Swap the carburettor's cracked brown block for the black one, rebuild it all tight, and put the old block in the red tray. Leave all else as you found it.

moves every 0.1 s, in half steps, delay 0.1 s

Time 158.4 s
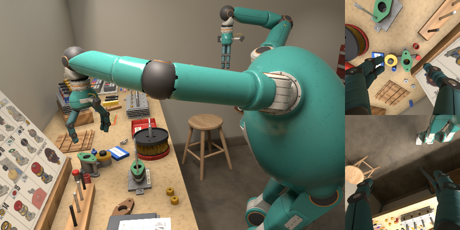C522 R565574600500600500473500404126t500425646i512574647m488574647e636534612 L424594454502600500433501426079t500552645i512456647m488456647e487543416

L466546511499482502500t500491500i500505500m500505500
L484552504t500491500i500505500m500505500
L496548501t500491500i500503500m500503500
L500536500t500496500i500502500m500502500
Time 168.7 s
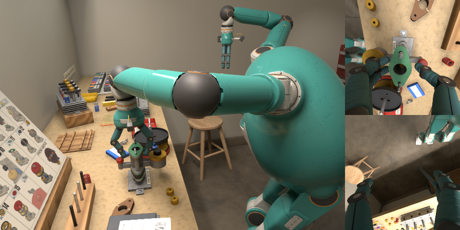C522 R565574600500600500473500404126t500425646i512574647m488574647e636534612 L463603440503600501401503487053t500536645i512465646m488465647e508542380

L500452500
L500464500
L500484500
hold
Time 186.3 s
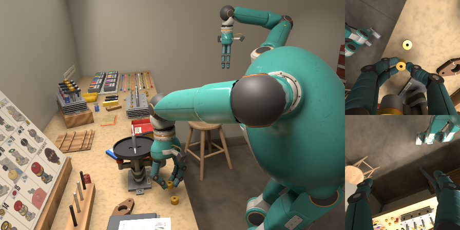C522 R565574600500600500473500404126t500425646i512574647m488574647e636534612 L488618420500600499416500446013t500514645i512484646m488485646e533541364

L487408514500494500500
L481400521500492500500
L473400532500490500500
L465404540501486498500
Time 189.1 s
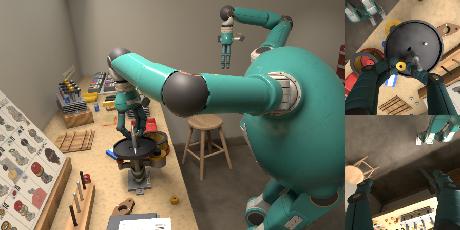C522 R565574600500600500473500404126t500425646i512574647m488574647e636534612 L462595448504600501439503421013t500514645i512485646m488485646e502543386

L500500500
hold
L500502500
L500508500
L500514500500508500500
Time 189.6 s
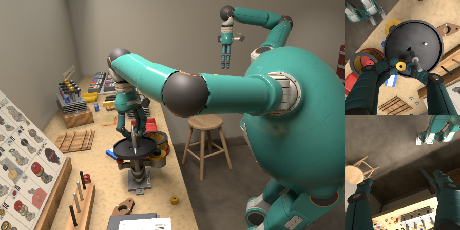C522 R565574600500600500473500404126t500425646i512574647m488574647e636534612 L462595448504600501439503421013t500514645i512485646m488485646e502544386

L498510500500542500500
L498504500500580500500
L499502502500598500500
L499502502500600500500e492500510
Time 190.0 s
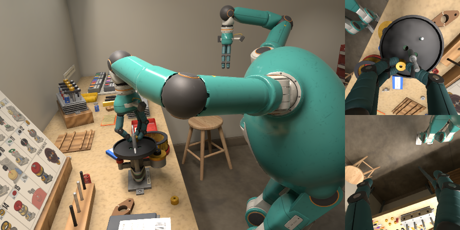C522 R565574600500600500473500404126t500425646i512574647m488574647e636534612 L462597448504600499413503451013t500514645i512484646m488485646e501545386

L500502502500600500500
L500502502500594500500
L500502500500558500500
L500502500500520500500
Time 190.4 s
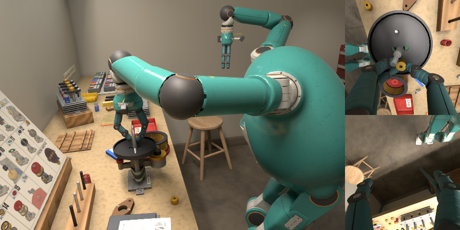C522 R565574600500600500473500404126t500425646i512574647m488574647e636534612 L462597449503600497402504519012t500514645i512485646m488485646e500546387

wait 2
Lt500493498i500506498m500506498
Lt500501500i500501500m500501500
Lt500502500i500498500m500498500
Lt500502500i500497500m500497500
Lt500503500i500496500m500496500
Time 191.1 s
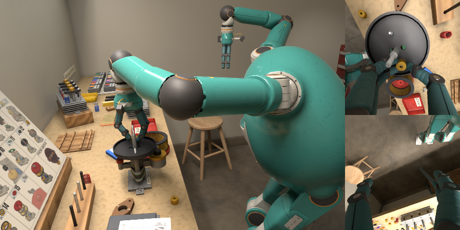C522 R565574600500600500473500404126t500425646i512574647m488574647e636534612 L462597449503600497403504522017t500517645i512483647m488483647e500546387

Lt500507500i500493500m500493500
Lt500507500i500495500
Lm500496500
hold
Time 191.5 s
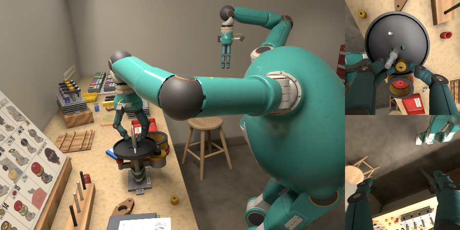C522 R565574600500600500473500404126t500425646i512574647m488574647e636534612 L462597449503600497403504522030t500524645i512477647m488477647e500546387

L500500500
L496498501498500490500
L492492502495500472500
L499492490496500468500
L519496462
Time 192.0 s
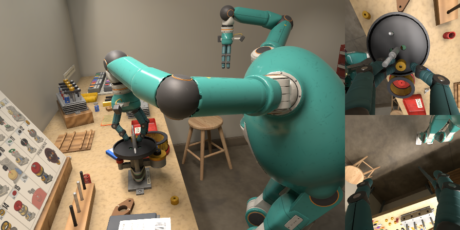C522 R565574600500600500473500404126t500425646i512574647m488574647e636534612 L461596449516599495404517522031t500524645i512477647m488476647e497547392

L529498462499500496500
L525498492
L511500520
L499502529
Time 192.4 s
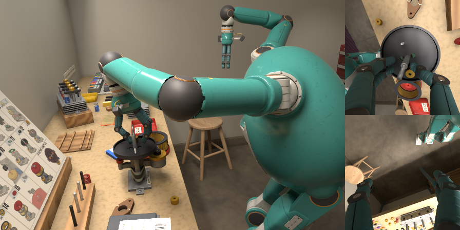C522 R565574599500600500473500404126t500425646i512574647m488574647e636534612 L466595443520598494405521521032t500525646i512477647m488476647e500546388

L503500534
L513500536
L519500532t500494499
L512500532t500490499e490494517
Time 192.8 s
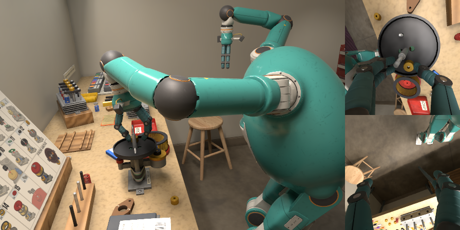C522 R565574600500600500473500404126t500425646i512574647m488574647e636534612 L466595449520598494404521521039t500532647i512477647m488476647e497547391

L491500515t500489498
L464500487
L467502461t500499500
L501502446t500502500
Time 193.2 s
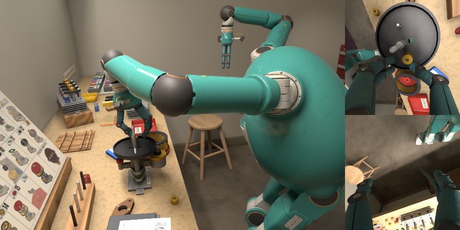C522 R565574600500600500473500404126t500425646i512574647m488574647e636534612 L463595450521598494405521521028t500522645i512477647m488476647e496546393

L525500459
L523498494t500502500
L512500522
L501500529
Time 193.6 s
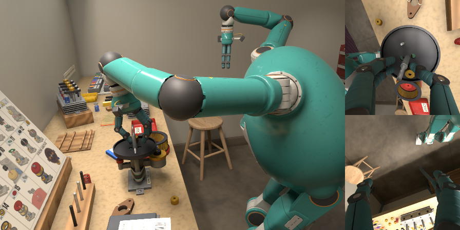C522 R565574599500600500473500404126t500425646i512574647m488574647e636534612 L466595443520598494405521521031t500525645i512477647m488476647e500546388

L505500534
L515500533
L517500533t500493499
L512502532t500490499
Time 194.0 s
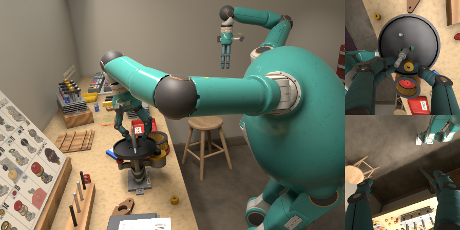C522 R565574600500600500473500404126t500425646i512574647m488574647e636534612 L466595449520598494404520521039t500533646i512477647m488476647e497546391

L491502515t500489499
L464500487t500493499
L467500461t500499500
L503502446t500502500
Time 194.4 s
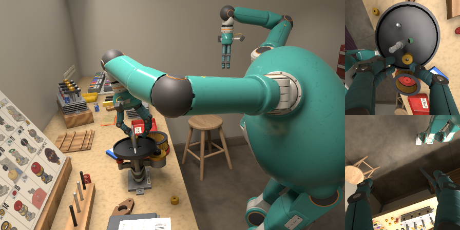C522 R565574600500600500473500404126t500425646i512574647m488574647e636534612 L463595450521598494405521522028t500522645i512477647m488476647e496547393

L525500459t500503500
L523498494
L512500522
L501500529
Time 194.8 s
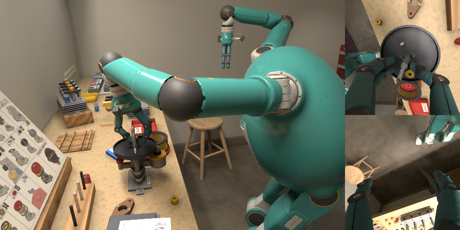C522 R565574599500600500473500404126t500425646i512574647m488574647e636534612 L466596443520598494404521521031t500525646i512477647m488476647e500546388

L503500534
L515500533
L519500532t500493499
L512500530t500490499e488494519
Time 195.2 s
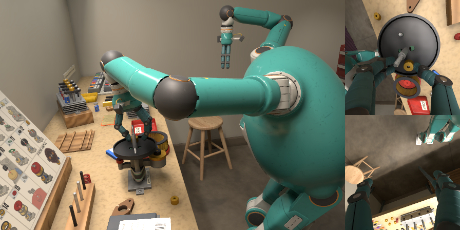C522 R565574600500600500473500404126t500425646i512574647m488574647e636534612 L466595449520598494404520521039t500533647i512477647m488476647e497547391

L491500515t500489498
L464500487t500492498
L459502475t500499500
L478502485t500502500
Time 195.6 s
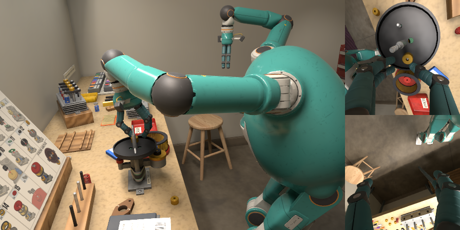C522 R565574600500600500473500404126t500425646i512574647m488574647e636534612 L463595450521598494405521521028t500521645i512477647m488476647e496546394

L495500497t500503501
hold
hold
Lt500501500
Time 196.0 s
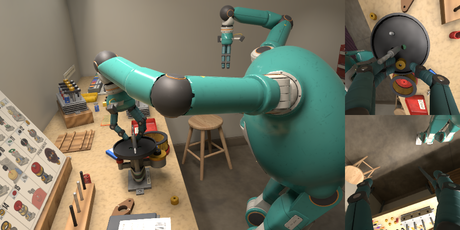C522 R565574600500600500473500404126t500425646i512574647m488574647e636534612 L461595449521598494405521521030t500524646i512477647m488476647e496547394

L503500495
L516500473
L528500456
L527500477
